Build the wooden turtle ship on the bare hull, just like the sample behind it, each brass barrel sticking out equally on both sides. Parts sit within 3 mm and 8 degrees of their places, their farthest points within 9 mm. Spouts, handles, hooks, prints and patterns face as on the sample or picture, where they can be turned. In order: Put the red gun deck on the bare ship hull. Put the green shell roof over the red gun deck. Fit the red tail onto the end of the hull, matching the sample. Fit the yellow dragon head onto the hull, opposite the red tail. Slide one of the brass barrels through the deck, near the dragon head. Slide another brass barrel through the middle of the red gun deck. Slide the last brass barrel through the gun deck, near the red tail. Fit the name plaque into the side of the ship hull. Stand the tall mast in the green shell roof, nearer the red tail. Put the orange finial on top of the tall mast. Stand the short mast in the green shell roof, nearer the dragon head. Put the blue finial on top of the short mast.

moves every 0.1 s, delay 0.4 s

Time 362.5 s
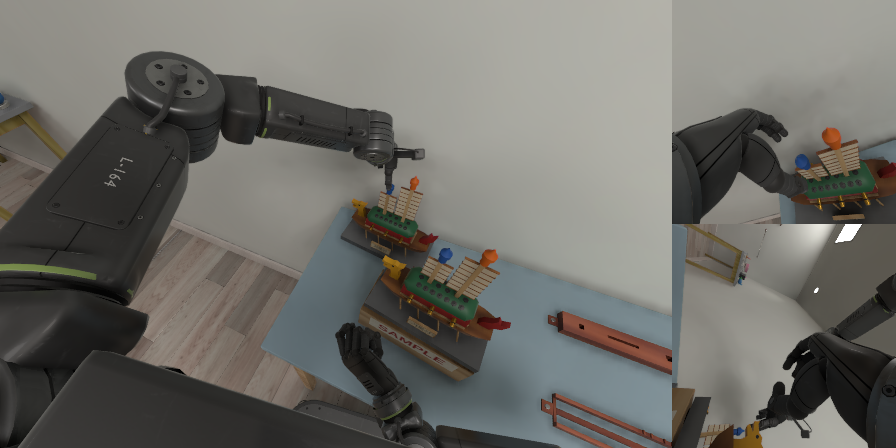C552 R510634293507512599412454512010t515523591i515556592m505536562r491534555l482533550e597613234 L530613375520598498479502402060t513497604i520425605m505424605r492467556l482468550e452545326 E515552

L464492476e463490489
L474495482
L485497489
hold
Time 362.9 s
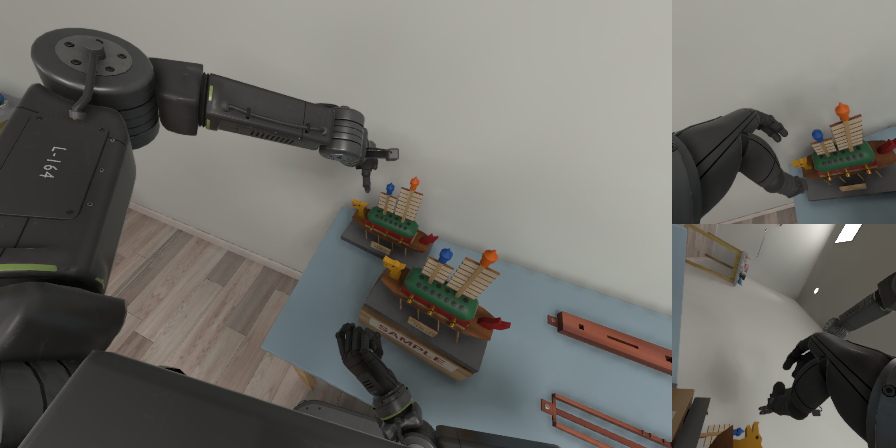C552 R511634294507512599412454512010t515523591i515556592m505536562r491534555l482533550e598613234 L516607366520598499479503402060t513497604i520425605m505424605r492467556l482468550e436539324 E515552

hold
hold
hold
hold
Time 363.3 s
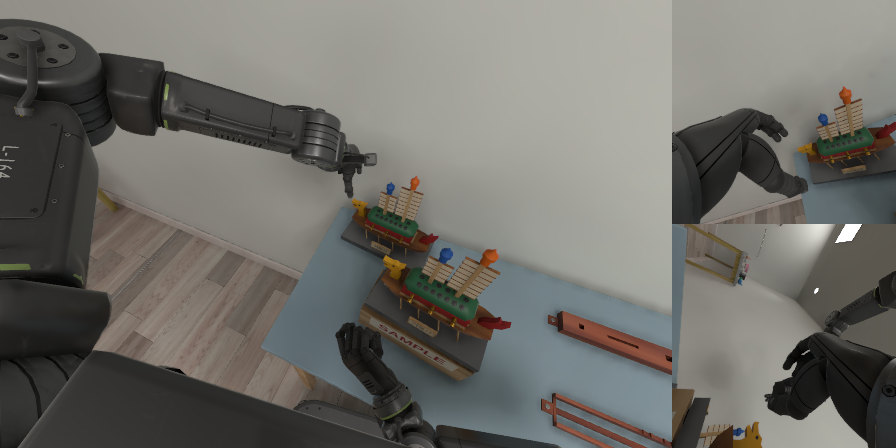C552 R511634294507512599412454512010t515523591i515556592m505536562r491534555l482533550e598612234 L508606361520598498479503402060t513497604i520425605m505424605r492467556l482468550e426536321 E515552

hold
hold
hold
hold
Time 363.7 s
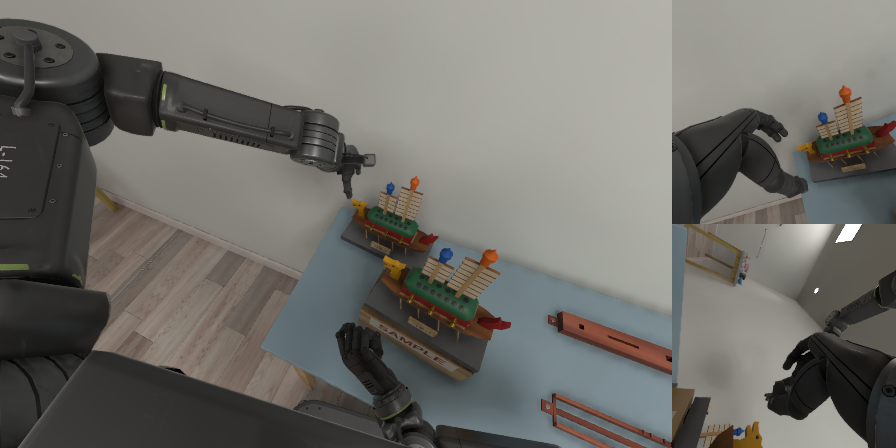C552 R511634294508512599412454512010t515523591i515556592m505536562r491534555l482533550e598612234 L507606361520598498479502402060t513497604i520425605m505424605r492467556l482468550e425536320 E515552

hold
hold
hold
hold
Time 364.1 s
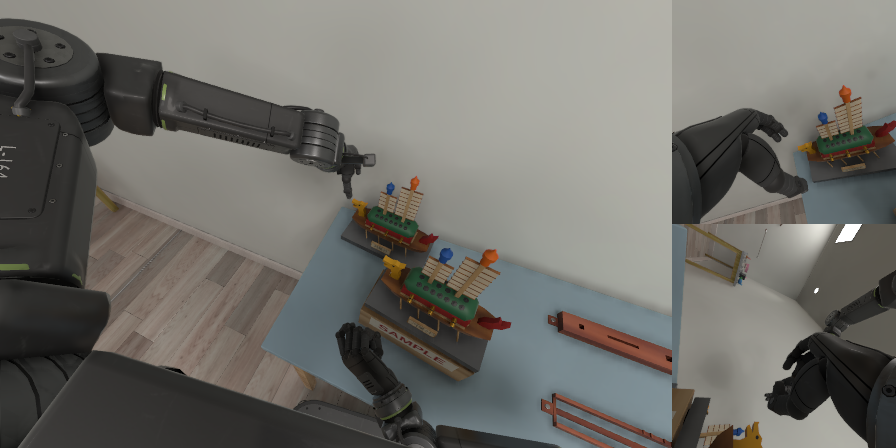C552 R511634294508512599412454512010t515523591i515556592m505536562r491534555l482533550e598612234 L507606361520598498479502402060t513497604i520425605m505424605r492467556l482468550e425536321 E515552

done
